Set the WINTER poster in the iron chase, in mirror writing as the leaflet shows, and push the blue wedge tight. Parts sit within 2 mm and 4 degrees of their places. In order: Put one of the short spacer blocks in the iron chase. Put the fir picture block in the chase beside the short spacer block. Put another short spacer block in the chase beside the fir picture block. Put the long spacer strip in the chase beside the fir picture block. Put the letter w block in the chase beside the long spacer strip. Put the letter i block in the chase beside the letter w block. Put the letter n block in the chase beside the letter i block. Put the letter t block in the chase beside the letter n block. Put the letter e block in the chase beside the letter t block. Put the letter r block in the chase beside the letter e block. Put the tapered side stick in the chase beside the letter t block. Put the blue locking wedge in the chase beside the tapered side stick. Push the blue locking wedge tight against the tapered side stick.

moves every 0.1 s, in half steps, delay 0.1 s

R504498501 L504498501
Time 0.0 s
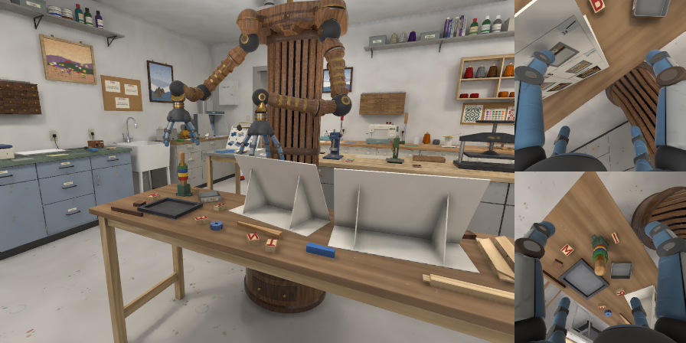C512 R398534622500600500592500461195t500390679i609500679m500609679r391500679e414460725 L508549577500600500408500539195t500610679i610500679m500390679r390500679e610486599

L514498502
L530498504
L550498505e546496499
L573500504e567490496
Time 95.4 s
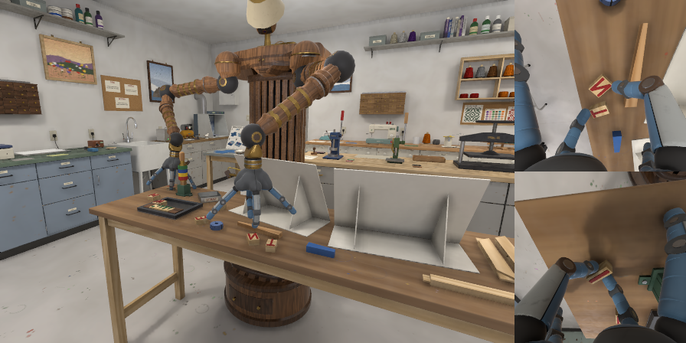C512 R377603638488599491520494402018t500482679i632500668m500519679r368500668e357462715 L499586469499600500482500598063t500541679i646500657m500459679r354500657e578456506

Rt500496500m500504500
hold
hold
hold
hold
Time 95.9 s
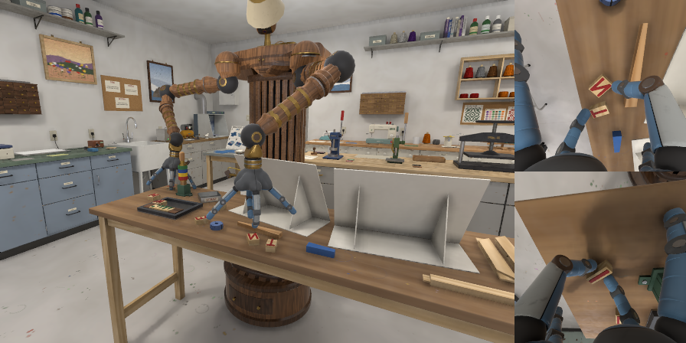C512 R377603638488599491520494402026t500478678i632500668m500523678r368500668e357462715 L499586469499600500482500598063t500541679i646500657m500459679r354500657e578456506

R502500500
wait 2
R502480500
R502456500t500497500i503500498m500502500r497500498
R500432500t500491500i508500494m500508500r492500494
R500420500500494500500t500485500i510500492m500514500r490500492
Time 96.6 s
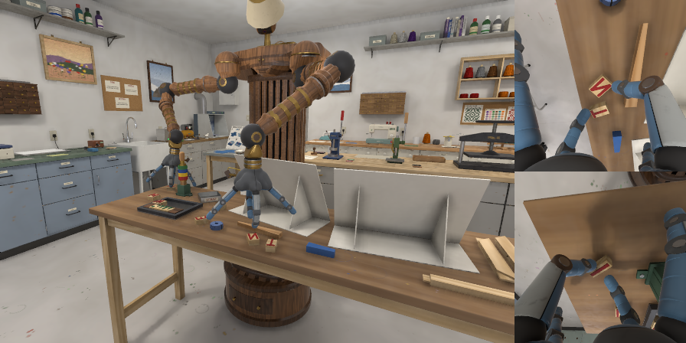C512 R377597638487599491520494402028t500476678i634500667m500524678r367500667e356458716 L499586469499600500482500598063t500541679i646500657m500459679r354500657e578456506

R500444500503466497500t500485500i509500493m500516500r491500493
R500478498503438495500i506500495r493500495e479414427
R499494498505426495500i504500497e479422412
R497496497507426496500e485444428
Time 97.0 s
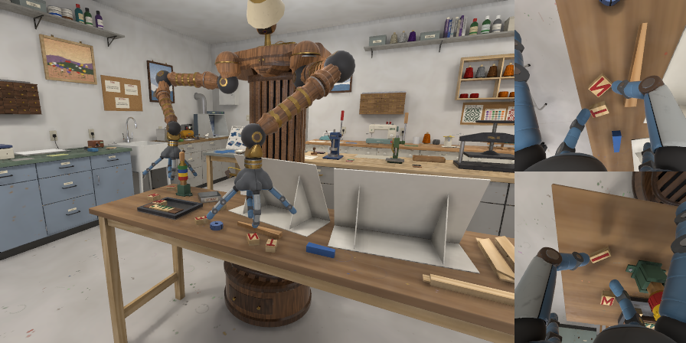C512 R377587638492599490550495413060t500460678i644500659m500540678r355500658e354441709 L500586470499600500482500598063t500541679i646500657m500459679r354500657e578456506

R499494498507426496500e492468457
R500494500507424496500e495480464
R500494500509424498500e493484461
R500496498508424500500r500500499e493490461
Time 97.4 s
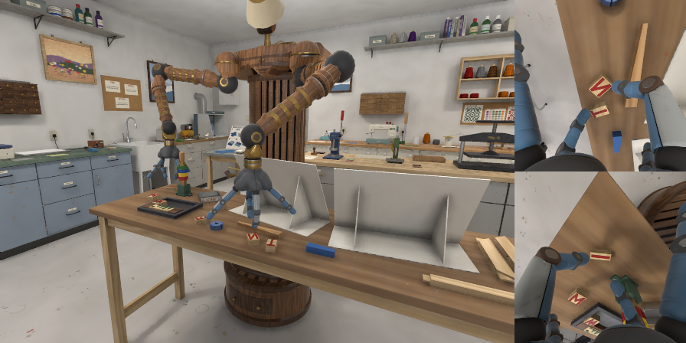C512 R376586637500600494589497455062t500459678i646500658m500541678r354500658e353432699 L499586470499600500482500598063t500541679i646500657m500459679r354500657e578456506

R500496498508432500500e494494466
R500496498506442501500r499500499e495496470
R500496498504456501500e497504487
R502498500504470501500e498514501
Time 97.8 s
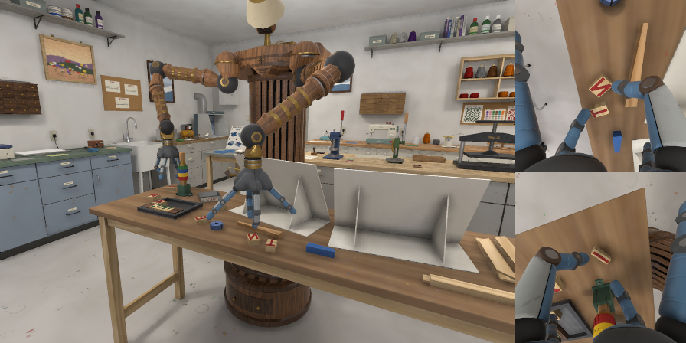C512 R376586637501600499600499502062t500459678i646500658m500541678r354500657e352430693 L499586469499600500482500598063t500541679i646500657m500459679r354500657e578456506

R503498503501486502500
hold
hold
hold
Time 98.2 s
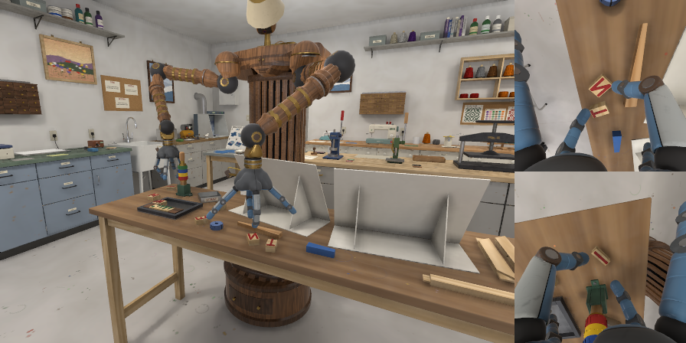C512 R376586637500600500599500512062t500459678i646500658m500541678r354500657e352431695 L499586470499600500482500598063t500541679i646500657m500459679r354500657e578456506

R502520500500500500500m500499500e497538512
R504544501t500501500i496500503m500497500r504500504e497576528
R504556501t500500501i500499500m500499500r501500500e501594546
R501554502t500502500i497500502m500498500r503500503e508602550 Le496504501
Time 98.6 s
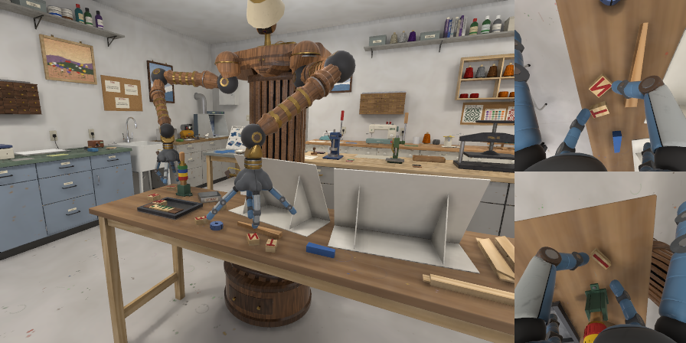C512 R376592637501600500599499512060t500460678i644500659m500540678r355500659e352439698 L499586469499600500482500598063t500541679i646500657m500459679r354500657e578456506

R502546500t500500501i503500498m500501500r498500498e513594545
R504538501e514576534
R504520501t500499500e508542517
R502504500r497500497e502514500
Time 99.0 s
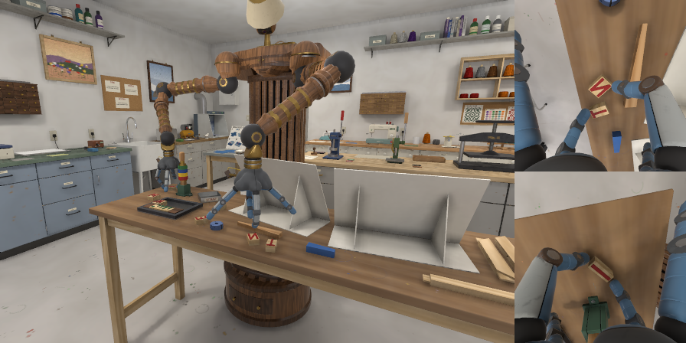C512 R376602637501600500599499512061t500460679i646500657m500540678r357500660e354459709 L499586470499600500482500598063t500541679i646500657m500459679r354500657e578456506

Re499504496
Rt500503500m500498501r497500497
Rt500508500m500493500r497500497
Rt500501500m500499500
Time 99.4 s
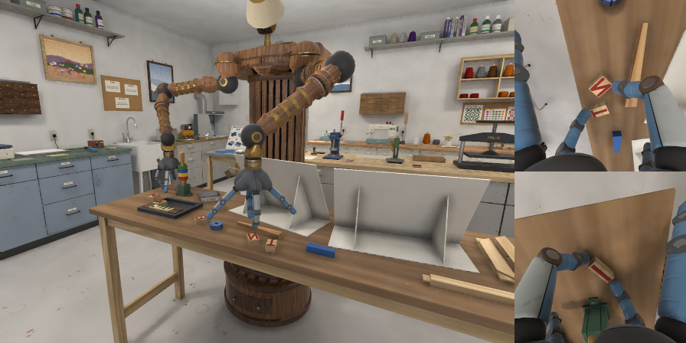C512 R376602637500600500599500512060t500460679i645500658m500540679r357500661e355460710 L499586469499600500482500598063t500541679i646500657m500459679r354500657e578456506

Rt500503499i498500501m500496499r498500499
Rt500504500i501500499m500496500r496500496
Rt500505500
Rt500504500m500496500
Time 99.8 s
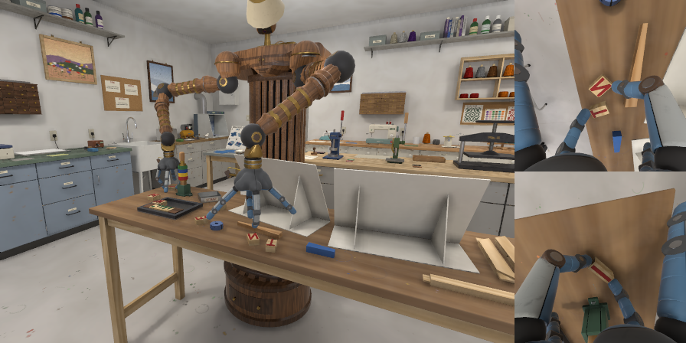C512 R376602637500600500599500512048t500467679i642500661m500535679r356500659e355460710 L499586470499600500482500598063t500541679i646500657m500459679r354500657e578456506

Rt500501499i503500497m500497499r499500500
Rt500501499i499500500r504500504
Rt500503499i498500502m500495498r506500505
Ri499500501r506500505
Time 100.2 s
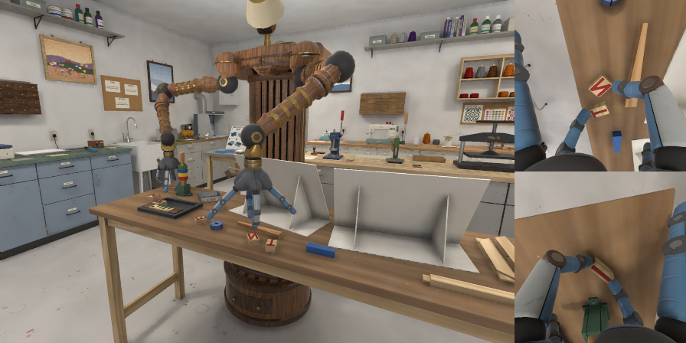C512 R376602637500600500599500512047t500467679i641500662m500534679r356500659e355460710 L499586469499600500482500598063t500541679i646500657m500459679r354500657e578456506

Ri501500499r504500503
Rr504500503
hold
Ri498500502r503500502
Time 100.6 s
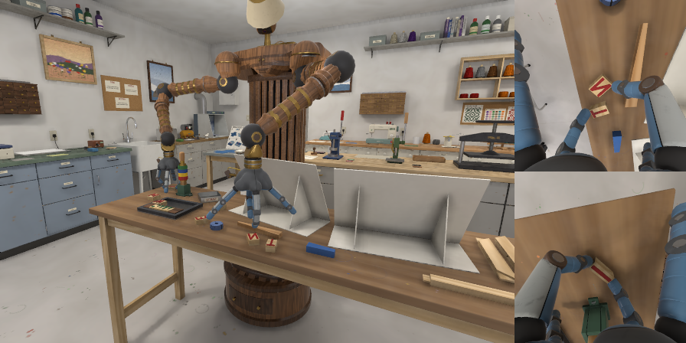C512 R376602637500600500599500512047t500468679i641500662m500534679r363500665e355460710 L499586469499600500482500598063t500541679i646500657m500459679r354500657e578456506

Ri496500503
R501496502i497500502r501500501
hold
Ri498500501
hold
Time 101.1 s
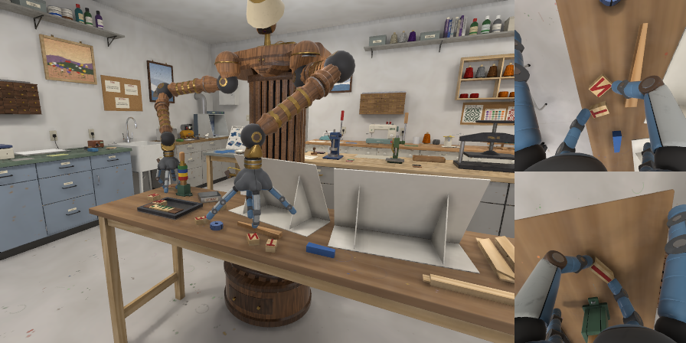C512 R376602637500600500599500512047t500468679i637500665m500534679r364500666e355460710 L499586470499600500482500598063t500541679i646500657m500459679r354500657e578456506

hold
R504478501e506504516
R500454498500498500500e511498530
R489434485500494500500e500468506
R476428465500486500500
